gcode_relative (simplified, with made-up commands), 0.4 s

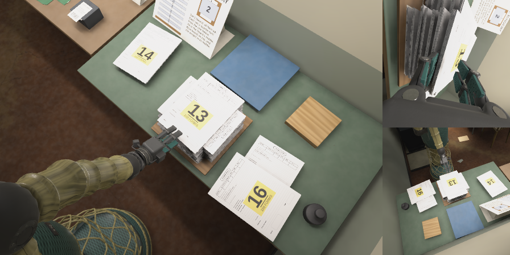R 723 -78 176, 84 0 -54, 54 0 84, 47. Base. Camera 568 -405 1160, 22 28 -93, 67 -74 -7

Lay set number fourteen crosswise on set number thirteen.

G91 G1 X-37.3 Y0.1 Z31.3 A0.0 B0.0 C0.0 S60.5
